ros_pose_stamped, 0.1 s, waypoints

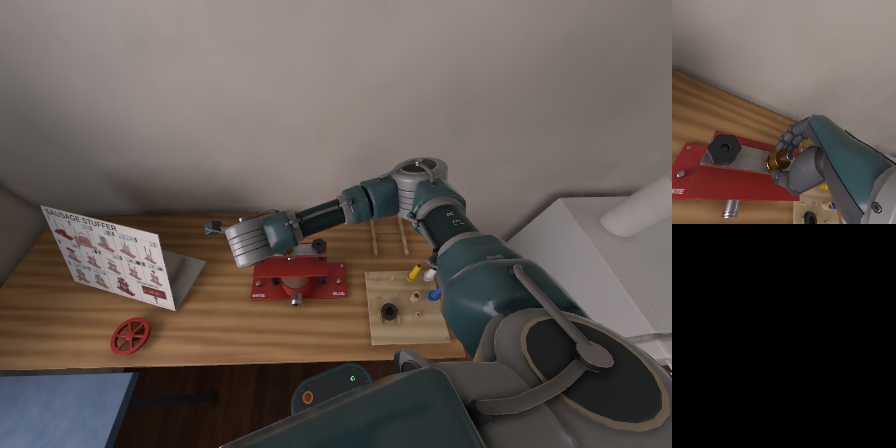R 461 -5 279, 1 0 -100, 81 -59 1, 23, tips 13 25 124, 24 64 125, 5 64 125, -10 43 56, -22 42 51. Base. Camera 120 -25 839, 53 -19 -83, -33 -94 0
pose: {position: {x: 0.4609, y: -0.0048, z: 0.2788}, orientation: {x: 0.891, y: 0.454, z: 0.003, w: 0.002}}
gripper: {position: 0.0234}
thumb: {thumb_x: 0.0130, thumb_y: 0.0255, thumb_z: 0.1239}
index: {index_x: 0.0237, index_y: 0.0636, index_z: 0.1249}
middle: {middle_x: 0.0055, middle_y: 0.0641, middle_z: 0.1250}
ring: {ring_x: -0.0098, ring_y: 0.0430, ring_z: 0.0555}
little: {little_x: -0.0218, little_y: 0.0418, little_z: 0.0509}
base: {forward: 0.0000, left: 0.0000, turn_left: 0.000}

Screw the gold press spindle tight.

pose: {position: {x: 0.4616, y: -0.0051, z: 0.2777}, orientation: {x: 0.888, y: 0.460, z: -0.001, w: 0.007}}
gripper: {position: 0.0310}
thumb: {thumb_x: 0.0137, thumb_y: 0.0205, thumb_z: 0.1240}
index: {index_x: 0.0233, index_y: 0.0688, index_z: 0.1250}
middle: {middle_x: 0.0055, middle_y: 0.0692, middle_z: 0.1252}
ring: {ring_x: -0.0100, ring_y: 0.0425, ring_z: 0.0559}
little: {little_x: -0.0212, little_y: 0.0410, little_z: 0.0515}
